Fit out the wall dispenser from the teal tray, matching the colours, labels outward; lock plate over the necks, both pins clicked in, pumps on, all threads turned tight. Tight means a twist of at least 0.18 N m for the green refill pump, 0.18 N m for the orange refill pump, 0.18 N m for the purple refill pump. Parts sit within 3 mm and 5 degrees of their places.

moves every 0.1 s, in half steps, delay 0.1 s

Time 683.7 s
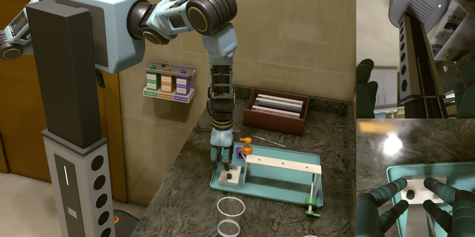C530 R536686504507600498529500596022t519481631i519519631m481519631r481481631e519560485 L406677626506583444599488493112t519566631i519434631m481434631r481566631e339629615

hold
hold
hold
hold
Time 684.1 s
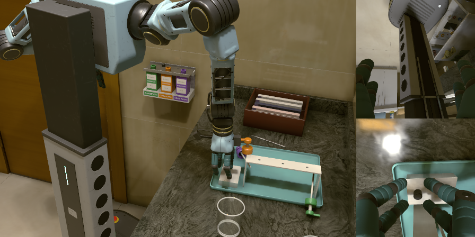C530 R536688503508600498528500596022t519481631i519519631m481519631r481481631e519560485 L406677626506583444599488493112t519566631i519434631m481434631r481566631e339630615

hold
hold
R500500503
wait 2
R500500503
hold
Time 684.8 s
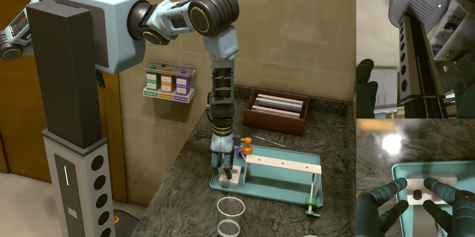C530 R536688503508600498528500596022t519481631i519519631m481519631r481481631e519560485 L406677626506583444599488493112t519566631i519434631m481434631r481566631e339630615

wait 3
R500502500
R501508501500498500500e510506502
R503512503e515510505
R503514503e520510506
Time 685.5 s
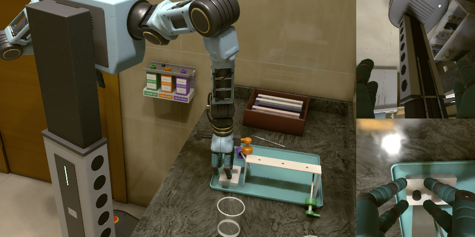C530 R536689503508600498527500596022t519481631i519519631m481519631r481481631e521561485 L406677626506583444599488493112t519566631i519434631m481434631r481566631e339629615

R501512501e517510506
R500512500e513510505
R499512501e513510505
R499512501e513512505
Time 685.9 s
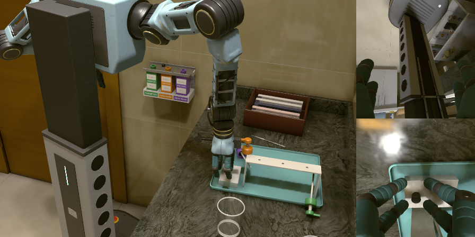C530 R537691504508600498527500596022t519481631i519519631m481519631r481481631e523563486 L406677626506583444599488493112t519566631i519434631m481434631r481566631e339629615

R499512501e511512503
R500512500
R500512500
R500510500
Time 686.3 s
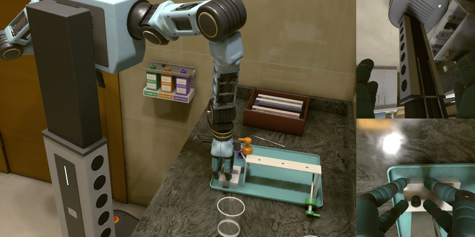C530 R537693504508600498527500596022t519481631i519519631m481519631r481481631e525564486 L406677626506583444599488493112t519566631i519434631m481434631r481566631e339629615

R500508500
R499508501
R499508501
R500500500
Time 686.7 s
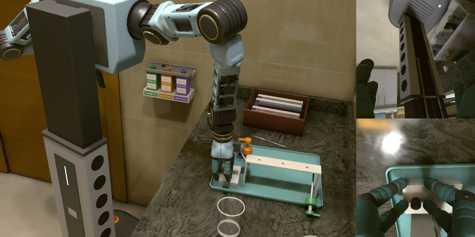C530 R537694504508600498527500596022t519481631i519519631m481518630r481481631e525566486 L406677626506583444599488493112t519566631i519434631m481434631r481566631e339629615

R499498499m500501501
hold
hold
R499500501
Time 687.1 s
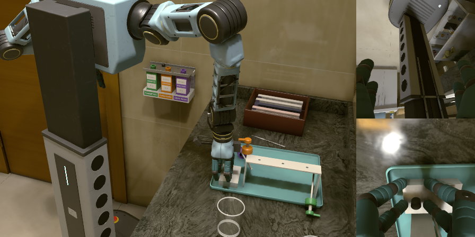C530 R537694503508600498527500596022t519481631i519519631m481519631r481481631e525565486 L406677626506583444599488493112t519566631i519434631m481434631r481566631e339629615

hold
R499500501
hold
R499498501m500501501
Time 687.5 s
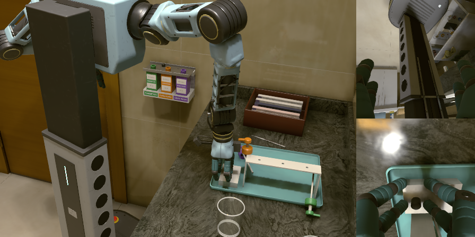C530 R537694504508600498527500596022t519481631i519519631m481519631r481481631e525565486 L406677626506583444599488493112t519566631i519434631m481434631r481566631e339629615

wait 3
R499498501
R499496501
hold
R499498501m500500499
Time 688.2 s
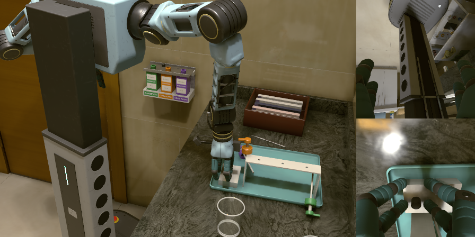C530 R536693504508600498527500596022t519481631i519519631m481520632r481481631e525565486 L406677626506583444599488493112t519566631i519434631m481434631r481566631e339629615

hold
hold
Rt500505500i500495500m500483497r500518496
Rm500479493r500521493
hold
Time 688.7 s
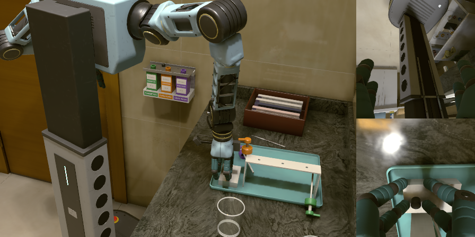C530 R536693504508600498527500596014t519485631i519515631m481514631r481487631e525565486 L406677626506583444599488493112t519566631i519434631m481434631r481566631e339629615

Rm500476488r500524488
hold
hold
Rr500523488
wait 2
R500486500
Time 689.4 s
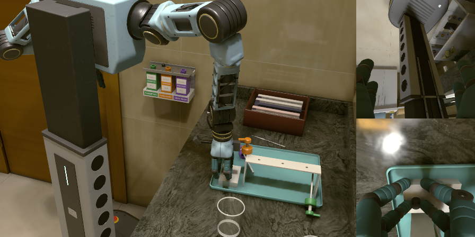C530 R536693504508600498527500596012t519486631i519514631m481513631r481487631e525565486 L406677626506583444599488493112t519566631i519434631m481434631r481566631e339629615

R499472501
R499460501
R497454500
R500448500
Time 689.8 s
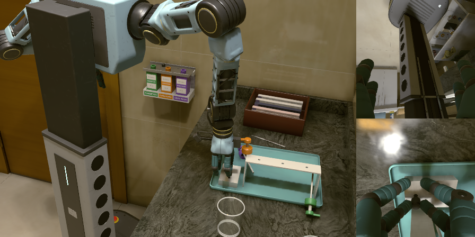C530 R536687504508600498527500596012t519486631i519514631m481513631r481487631e523560487 L406677626506583444599488493112t519566631i519434631m481434631r481566631e339629615

R500442500
R501432501e494424546
R499422501e498414565
R498414507500504500500e499406581
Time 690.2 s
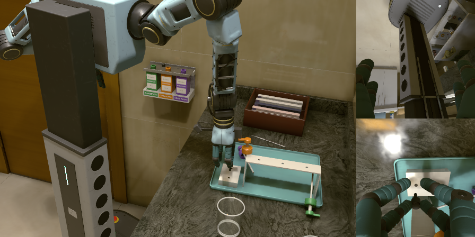C530 R536679504508600498527500596012t519486631i519514631m481513631r481487631e522549493 L406677626506583444599488493112t519566631i519434631m481434631r481566631e339629615

R495420515504512502500e498412586
R490458539508536506500e508456555
R484508567515564510500
R478550600519590518500
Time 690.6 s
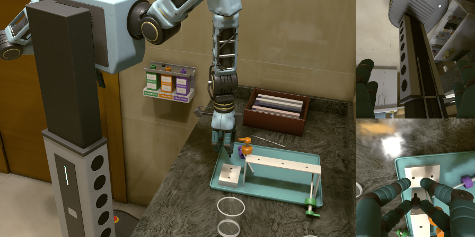C530 R535670508506600500541498591012t519486631i519514631m481513631r481487631e522540502 L406677626506583444599488493112t519566631i519434631m481434631r481566631e339629615

R472570625520610522500
R467570646516622526500
R463558663509630530500
R460540671502634531500
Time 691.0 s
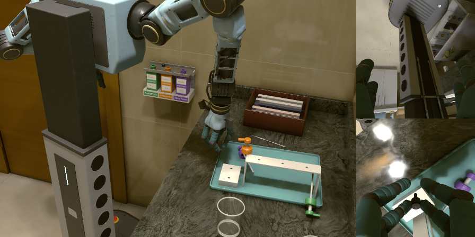C530 R531681529496600508587499550012t519486631i519514631m481513631r481487631e528557492 L406677626506583444599488493112t519566631i519434631m481434631r481566631e339629615

R457522677495636532500
R456506678490636534500
R454494680486634532500
R450484678483632532500
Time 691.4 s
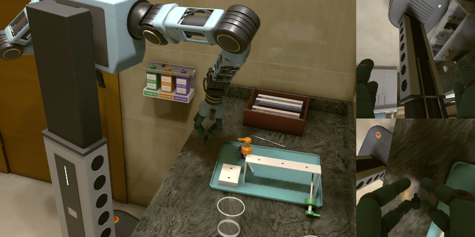C530 R523684560484598511594518472012t519486631i519514631m481513631r481487631e538578494 L406677626506583444599488493112t519566631i519434631m481434631r481566631e339629615

R450476678481630529500
R449470677476630527500
R449466677475630526500
R450460675472632523500e539598641
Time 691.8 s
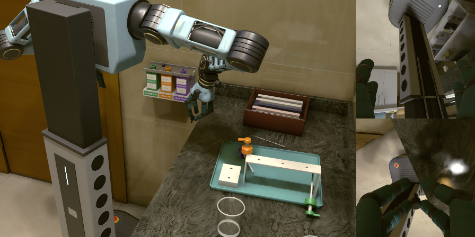C530 R516680584478597512558522422012t519486631i519514631m481513631r481487631e547597510 L406677626506583444599488493112t519566631i519434631m481434631r481566631e339629615

R452456677470634520500e527588655
R456454675468636516500e514576667
R459452675469638510500e498564677
R460450674469640507500
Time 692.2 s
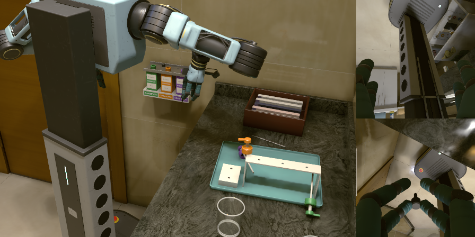C530 R509673614478597511482507402012t519486631i519514631m481513631r481487631e551610535 L406677627506583444599488493112t519566631i519434631m481434631r481566631e339629615

R462448670470640503500
R462450664473642500500
R465452659475642496500e442502669
R465460653479644495500e431490660
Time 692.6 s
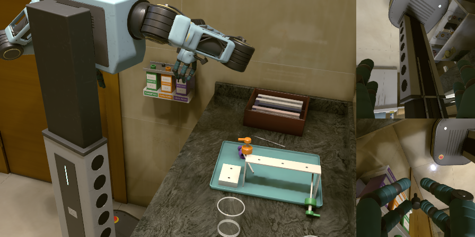C530 R504666640486599509420494441012t519486631i519514631m481513631r481487631e544615562 L406677627506583444599488493112t519566631i519434631m481434631r481566631e339629615

R468468647483642491500
R471480636489640488500
R476492624493630487500
R484512597498602489500
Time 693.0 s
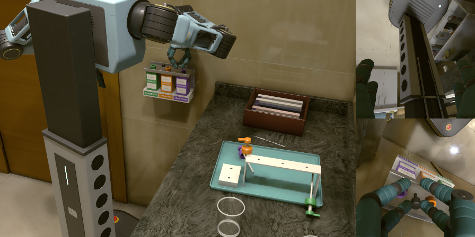C530 R500663661497600507400497509012t519486631i519514631m481513631r481487631e531612584 L406677627506583444599488493112t519566631i519434631m481434631r481566631e339629614

R491530569500570492500
R499532540502540493500
hold
hold
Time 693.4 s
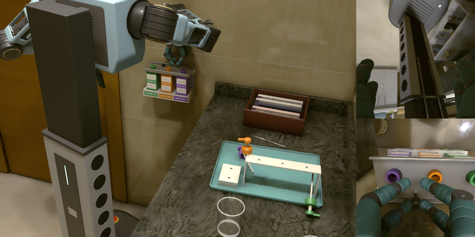C530 R499667668502600507405500532012t519486631i519514631m481513631r481487631e523611592 L406677627506583444599488493112t519566631i519434631m481434631r481566631e339629614

hold
hold
hold
hold
hold
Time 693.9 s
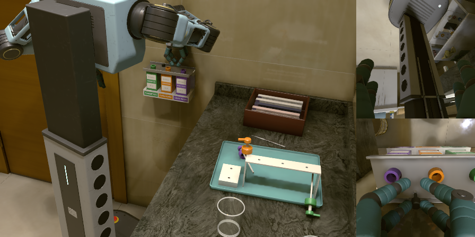C530 R499667668503600507405500532012t519486631i519514631m481513631r481487631e522612592 L406677627506583444599488493112t519566631i519434631m481434631r481566631e339629614

R502498496
R500498494
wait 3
R504506499503500503500
R506512500503500506500
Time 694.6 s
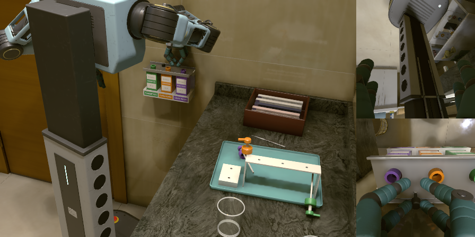C530 R499667668503600507405500532012t519486631i519514631m481513631r481487631e523612592 L406677627506583444599488493112t519566631i519434631m481434631r481566631e339629614

R506514500
R504514499
hold
hold
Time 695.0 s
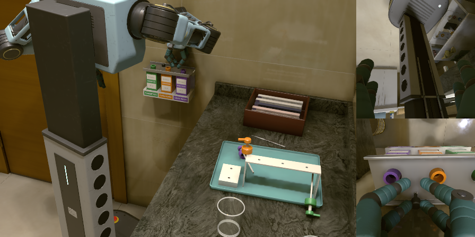C530 R500670669500600508405498532012t519486631i519514631m481513631r481487631e523613591 L406677627506583444599488493112t519566631i519434631m481434631r481566631e339629614

hold
hold
Rt500501500i500499500m500498500r500501500
Rt500506498i500491497m500492497r500508497
Rt500513494i500481491m500481491r500519491
